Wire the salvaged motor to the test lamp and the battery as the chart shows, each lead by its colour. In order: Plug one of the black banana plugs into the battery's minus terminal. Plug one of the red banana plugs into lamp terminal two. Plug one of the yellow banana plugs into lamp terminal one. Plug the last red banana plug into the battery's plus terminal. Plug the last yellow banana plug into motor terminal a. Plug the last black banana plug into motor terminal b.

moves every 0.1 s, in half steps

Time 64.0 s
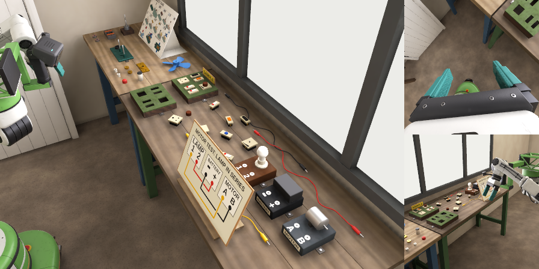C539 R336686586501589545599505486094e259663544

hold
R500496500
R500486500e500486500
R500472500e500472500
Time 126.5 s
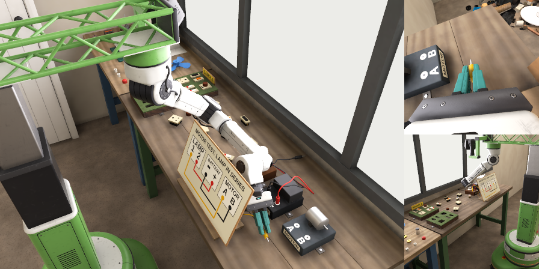C539 R549754425520565427404501474012e503710543

R500498500e503494503
hold
hold
R496490501504504511500
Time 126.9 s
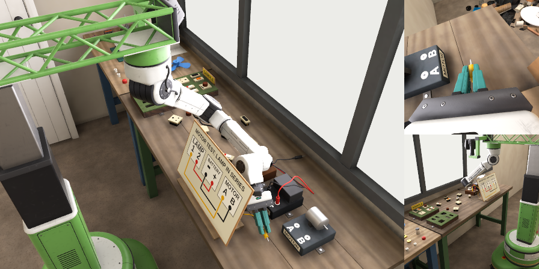C539 R549754425520565427404500474012e503709543

R494478501509510523500
R494464501516516535500
R492454502521522542500e593438474
R493440504528528545500e606422461
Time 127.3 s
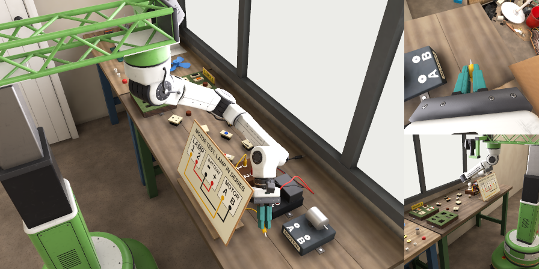C539 R548746426492576435404477485012e517700540

R497432505535530539500e609412446
R509428504542532524500e606400432
R524430505544534505500e598390424
R533442503543534482500e582386425
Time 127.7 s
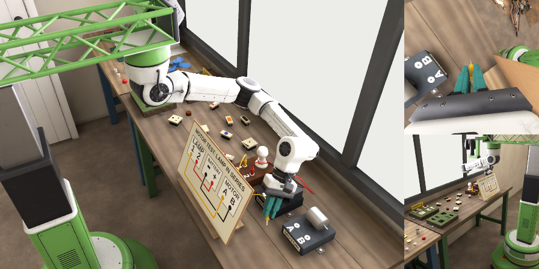C539 R551732427470589466405468498012e539679527

R537458502540532467500e563392431
R542470503541532462500e549402426
R546476504541530462500e538412422
R548482504540530467500e529422418
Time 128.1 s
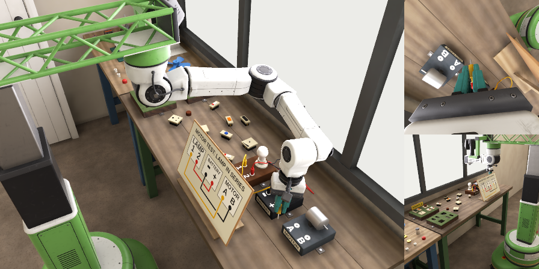C539 R560725427491600498401492515012e550659511

R550490505541528471500e521432418
R551506507542528475500
R551518507544528476500
R544530507546528476500
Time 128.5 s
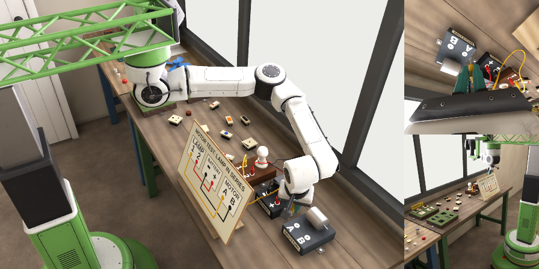C539 R571727429512595529406502534012e553648493

R537540508546528476500
R526548509542524479500
R516550507537522484500e489520422
R507546505528518490500e489522439
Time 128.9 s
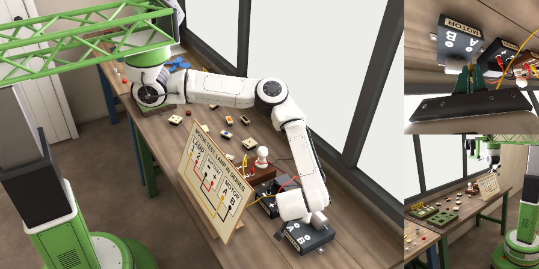C539 R576737430532580551414502551012e552650474

R503538503519512494500e491522459
R503522503
R500506500502502500500
R500498500
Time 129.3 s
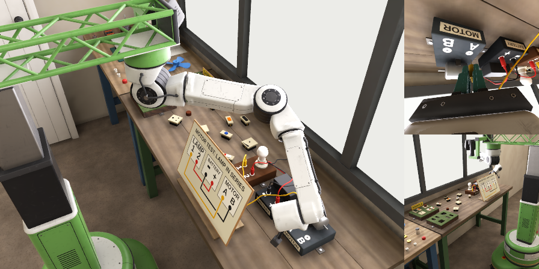C539 R576741430535576554416500554012e551653469

hold
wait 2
R500510500
R500520500
R500522500
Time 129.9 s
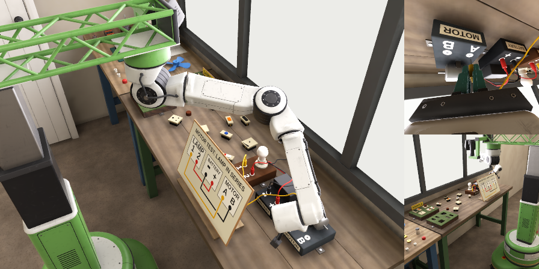C539 R576743430535576554416500554012e550655469

R500520498e496508489
R500518498
R500516498
R498514500
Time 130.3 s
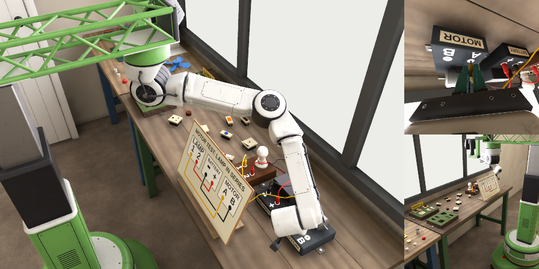C539 R577747430536576555416501554012e550657467

hold
hold
hold
R498510500
R498520500
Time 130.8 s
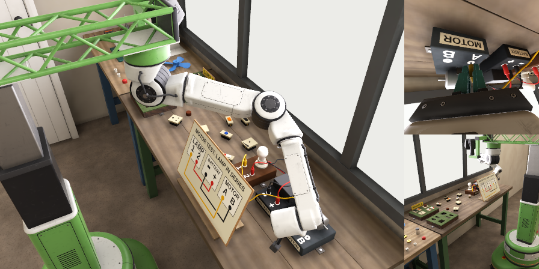C539 R577748430536576555416501554012e549658467

R498526500
R498528500
R498522500
hold
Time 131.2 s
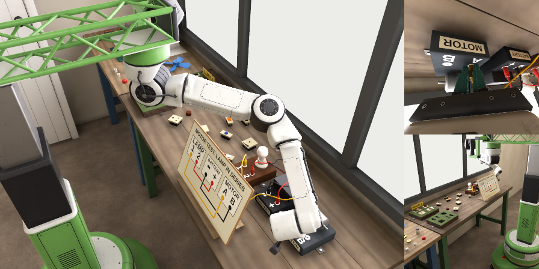C539 R577750430536575556416501554012e549660466

hold
R498512500
R498502500
R498500500
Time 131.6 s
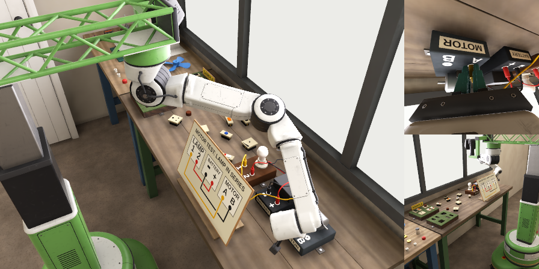C539 R577750430536576555416501554012e549659466

hold
hold
R498500500498500502512
hold
hold
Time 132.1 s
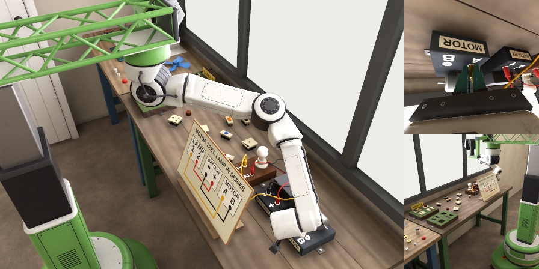C539 R576750430535576554416500554017e549659467

hold
R500498500
hold
hold
hold
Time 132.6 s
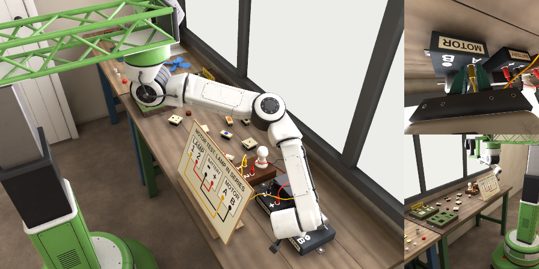C539 R576750430535576554416500554024e549659467

R494474489496496499500
R488448480489494498500e506462511
R489422486481488498500e513444530
R495410503473482498500e518434564
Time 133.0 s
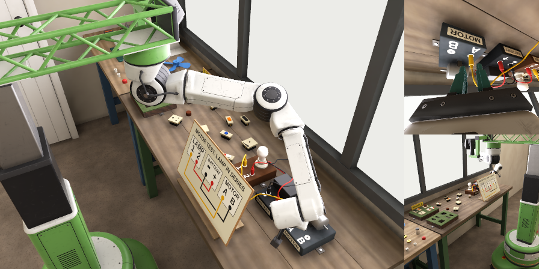C539 R574738428533581548413506548024e551652470

R509408531466478495500
R521412557460474494516
R528428582458468493500
R527446598457462489500e483464665
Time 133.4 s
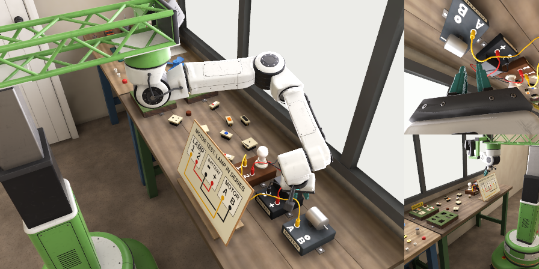C539 R579721441529591529406522525024e553640497

R523464608458460487500e468474663
R520474612460458484500e453488660
R514488610462460486500e441524652
R512492602464462485500
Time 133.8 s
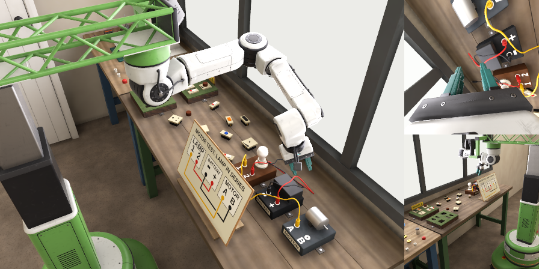C539 R583716464533594511407535488040e543639531

R512498604466462485500
R512500612464458483500e382664628
R509504617462456484500e365666605
R509506615460454484500e358650574
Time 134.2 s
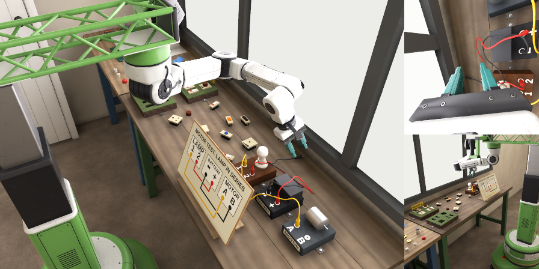C539 R585716487543590497420536451040e520667558

R507510609461454482500e357648539
R506514603461456480500e359656502
R502520596462456477500e364658466
R501526590462456477500e373650435
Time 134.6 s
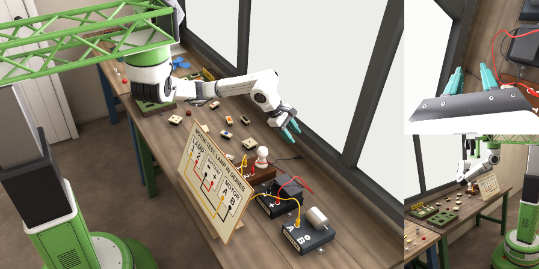C539 R586720509558580488447527420040e490699560

R501536580464458475500e385624423
R505550569463458473500e398600418
R516566556466464475500e420586405
R527580541471470478500e450586374
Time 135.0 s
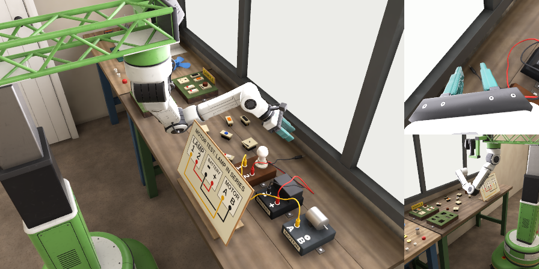C539 R588731523575565488475510404040e469722542

R532586526478478482500e479574365
R531580510483484489500e497548400
R525562503490490494500
R518542500495496495500
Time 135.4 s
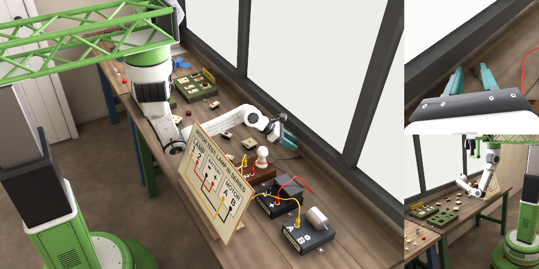C539 R594746526581558489486501401040e467733522

R512524497
R504510499
hold
hold
hold
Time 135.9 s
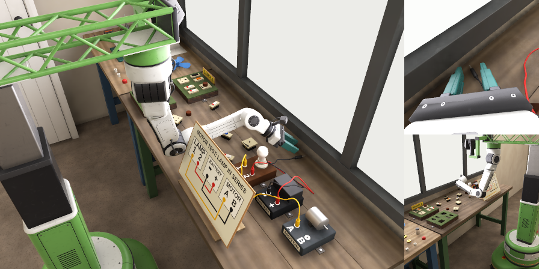C539 R595749525581557489486501401040e467733520

Re499498506
Re495490526
Re493482544
Re491478553
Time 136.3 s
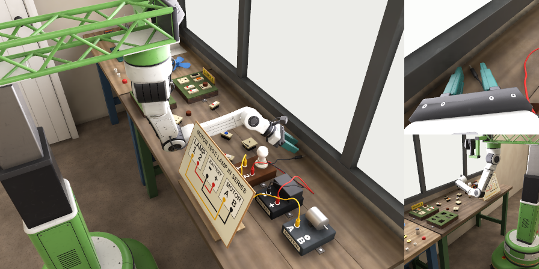C539 R595748525581557489486501401040e466731525

Re494476557
R500500500e495474552
Re499484531
hold
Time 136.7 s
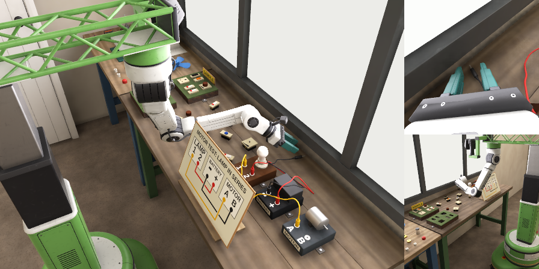C539 R595749525581557489486501401040e465727535

hold
hold
R512520497500498500491e511512475
R523540495e522522452
R525548493e524522450
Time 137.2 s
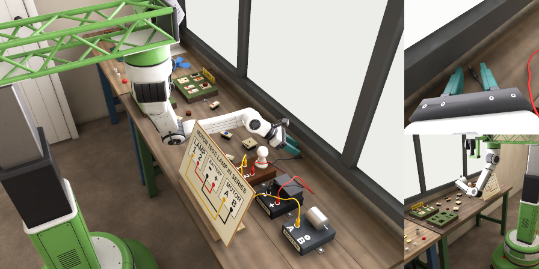C539 R598753525581557489487500401040e467729530

R520542496
R510534498
R504526499
R500518500498500500500
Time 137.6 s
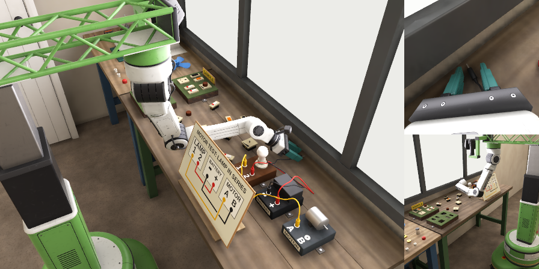C539 R600760524581557490487501401040e469731526

R500510500
R500504500
hold
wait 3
R500504498500500502469
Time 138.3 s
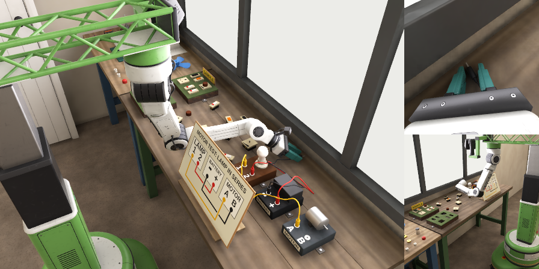C539 R600761524581557489487500401031e470731526

hold
hold
hold
hold
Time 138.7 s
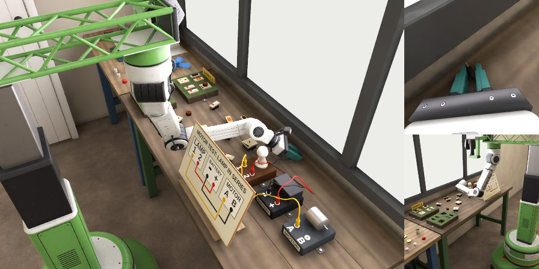C539 R600761524581557489487500401018e470731526

hold
hold
hold
R500494498500508500500
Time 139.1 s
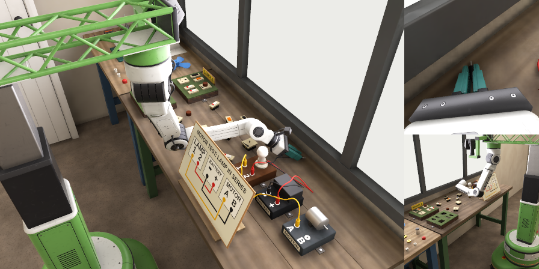C539 R600761524581557489486500401012e470731526

R495478495500522502500
R491464496500530502500
R490460494500532500500e506468556
R494470493500526498500e505476542
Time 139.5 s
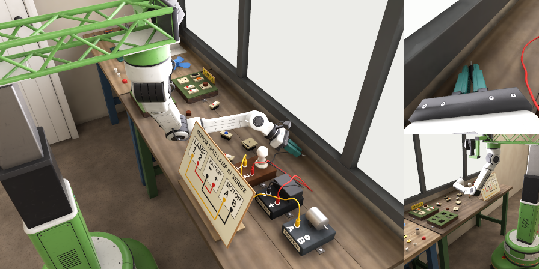C539 R599755523577558473467500406012e471726535

R498484498
hold
hold
hold
R480476500509508502500
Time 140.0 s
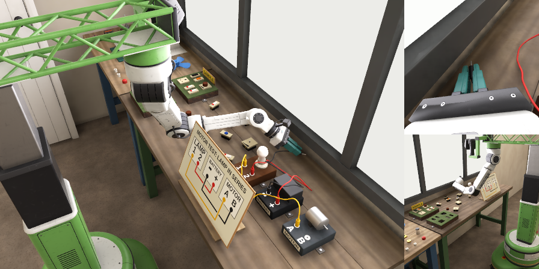C539 R599754523576557470464500407012e471725538

R457450501521516504500
R435426502532524505500e464468553
R421416497540530506500e464452569
R416412492544536507500
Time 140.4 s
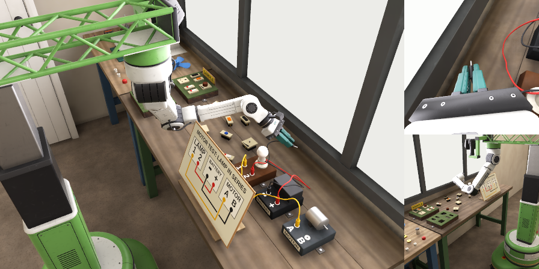C539 R586740523570565472450518416012e465719547

R422414480546540506500
R444424461546542506500
R473434440548542506500e559422565
R505448417548542504500e605418551
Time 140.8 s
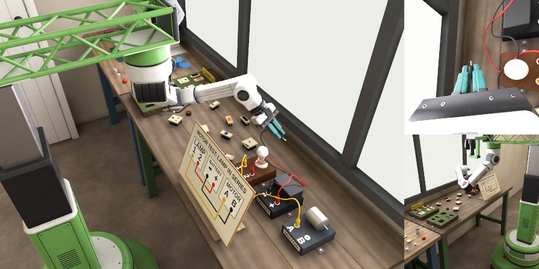C539 R575724516560577478428540444012e468705561

R529458399546542504500e641420529
R548472389542540503500e661428496
R558482389538536504500e663434469
R560488389535534503500e656438448
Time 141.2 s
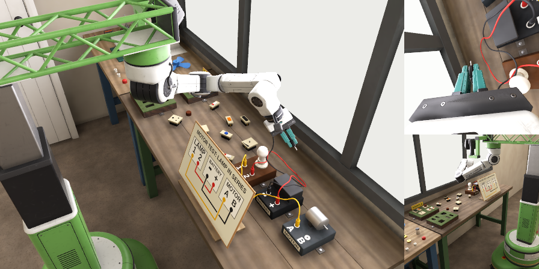C539 R584718494552584487415550481012e500689562

R559490387533534503500e646440429
R555492384531534503500e635442414
R546496382532532505500e622444400
R533502378532530505500e608450386
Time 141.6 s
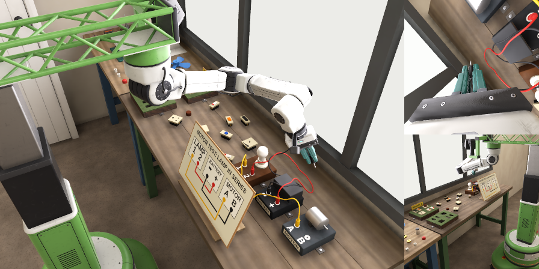C539 R595717469547588496413547515012e529677544

R522506375534530505500e593456380
R503512374534530505500e579460372
R485516376534528505500
R466524382538526504500
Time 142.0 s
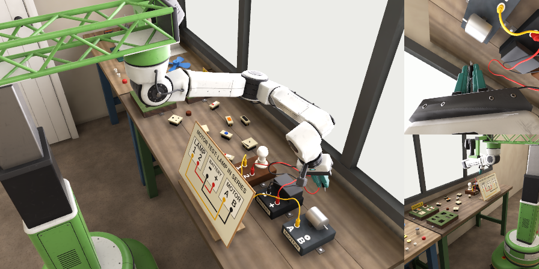C539 R596719443544590508417536543012e546668517

R454530389542528505500
R446540403544528507500e520488358
R446552422543524509500e508494365
R458566446537520508500
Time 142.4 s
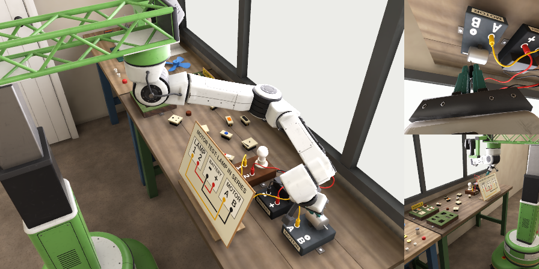C539 R586728423543586528427515567012e551666488

R473572469528516508500
R487562486520510506500
R495544495511506504500
R500522498
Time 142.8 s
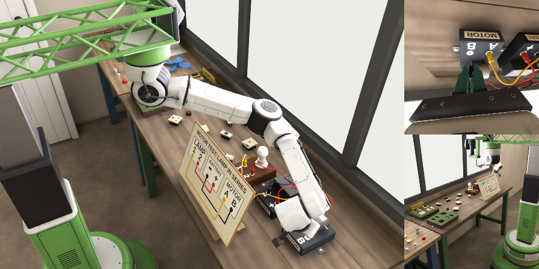C539 R582740418542582538432500574012e548671476

R500506500
hold
hold
hold
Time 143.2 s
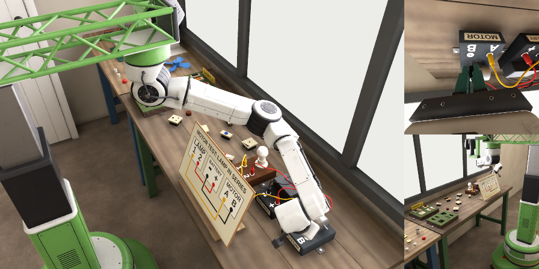C539 R583741418542582538433500574012e548672476

hold
hold
hold
hold
R498510500
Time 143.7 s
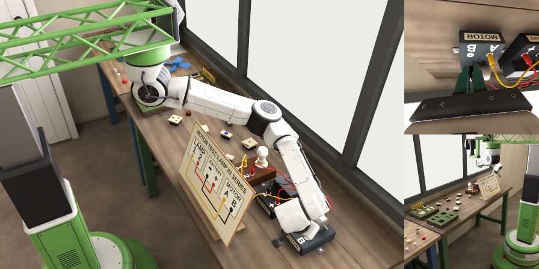C539 R583741418542582538433500574012e548672476

R498522500
R500524500
R500520500
R500518500e499504494
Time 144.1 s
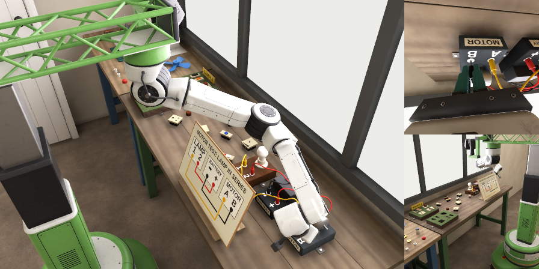C539 R582746418542582538433500574012e547674475

R500518500
hold
R500504500
hold
hold
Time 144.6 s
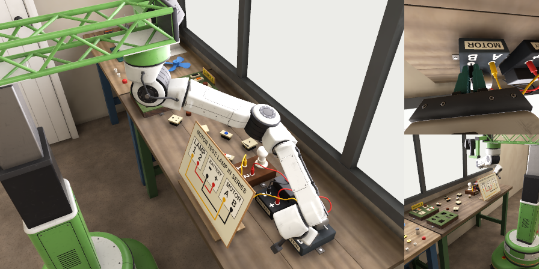C539 R582748418542582538433500574012e547675475

R500510500
R500520500
R500526500
R500528500
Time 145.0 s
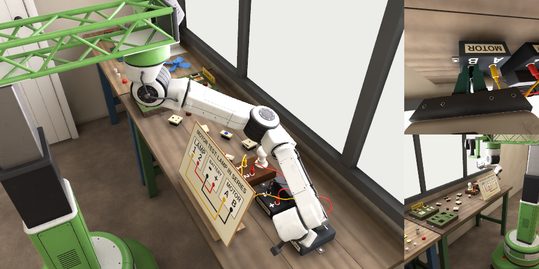C539 R582750418543582539432500574012e546676474

R500522500
hold
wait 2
R500512500
R500502500
